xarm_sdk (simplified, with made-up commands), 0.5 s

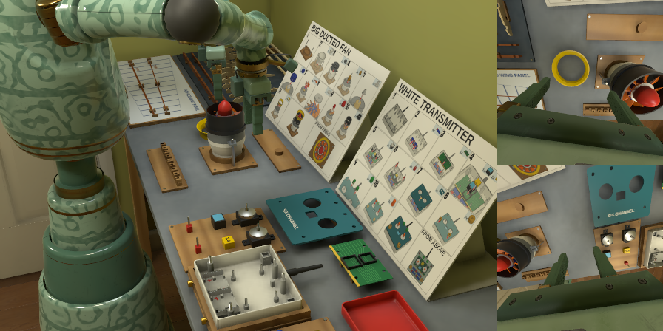R 389 -278 197, -1 0 -100, 2 -100 0, 48. L 394 61 152, -1 0 -100, -21 -98 1, 108. Base. Camera 1 -1579 859, 24 84 -49, 96 -29 -3
right.set_servo_cartesian([389.3, -278.3, 196.6, -179.7, 0.4, 1.1])
right.set_gripper_position(369)
left.set_servo_cartesian([394.1, 61.1, 152.0, 179.7, 0.3, -12.4])
left.set_gripper_position(835)
base.move(0.0, 0.0, 0.0)

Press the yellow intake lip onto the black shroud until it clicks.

right.set_servo_cartesian([389.1, -278.3, 196.7, -179.8, 0.4, 1.1])
left.set_servo_cartesian([396.9, 89.0, 54.2, 179.9, 0.3, -12.2])
base.move(0.0, 0.1, 0.0)
